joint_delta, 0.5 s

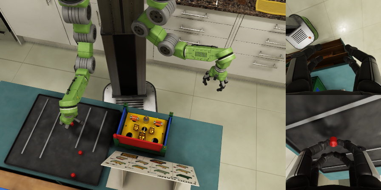R joints 9 -9 35 83 100 152 131, 425 -317 50, -13 -24 -96, 87 -50 1, 14, tips 19 -14 146, 18 15 146, -18 6 142, -18 -5 142. L joints 60 -35 85 61 122 145 -61, 261 504 131, 0 0 -100, 56 83 0, 59, tips 19 37 147, 18 -38 147, -18 -37 147, -18 38 147. Torso joints 717. Base. Camera 1045 76 1363, -51 2 -86, 4 100 0

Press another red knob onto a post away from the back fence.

R301337644587473520241487t500514493i500479491m500488494r500512494 L499501500500500500501501t500500500i500500499m500500500r500500500 B500500500
